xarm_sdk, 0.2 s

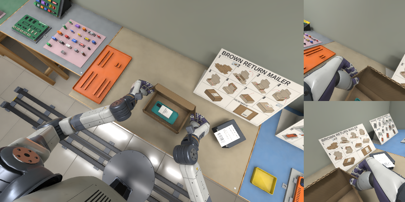R 553 -73 961, 56 53 -64, 69 -72 0, 0, tips 15 38 124, 21 53 125, 4 52 126, -13 51 122, -28 50 109. L 538 179 961, 61 -47 -64, -61 -79 0, 0, tips 16 -38 124, 21 -54 125, 4 -52 125, -13 -49 122, -27 -50 109. Base. Camera 303 17 1645, 26 17 -95, 61 -80 2
right.set_servo_cartesian([553.5, -72.9, 961.0, 179.8, -50.6, 44.0])
right.set_gripper_position(0)
right.move_thumb(15.3, 38.2, 124.4)
right.move_index(20.8, 52.5, 124.9)
right.move_middle(4.0, 52.3, 125.7)
right.move_ring(-12.7, 50.9, 122.3)
right.move_little(-27.8, 50.3, 109.4)
left.set_servo_cartesian([537.6, 178.8, 961.4, -179.8, -50.4, -38.0])
left.set_gripper_position(0)
left.move_thumb(15.5, -38.1, 123.9)
left.move_index(20.6, -53.6, 125.2)
left.move_middle(4.2, -52.2, 125.1)
left.move_ring(-12.8, -48.9, 122.2)
left.move_little(-27.3, -49.8, 109.3)
base.move(0.0, 0.0, 0.0)

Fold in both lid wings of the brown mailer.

right.set_servo_cartesian([548.8, -67.6, 959.3, 179.7, -51.7, 37.6])
right.move_thumb(16.3, 50.3, 120.2)
right.move_index(20.3, 48.8, 123.7)
right.move_middle(4.1, 49.4, 123.5)
right.move_ring(-12.3, 47.0, 121.4)
right.move_little(-27.8, 50.2, 109.4)
left.set_servo_cartesian([532.8, 172.7, 959.7, -179.4, -51.9, -31.8])
left.move_thumb(16.4, -48.8, 120.6)
left.move_index(20.2, -48.4, 123.8)
left.move_middle(4.3, -49.5, 123.8)
left.move_ring(-12.5, -47.8, 121.9)
left.move_little(-27.3, -49.7, 109.2)
base.move(0.0, 0.1, 0.0)
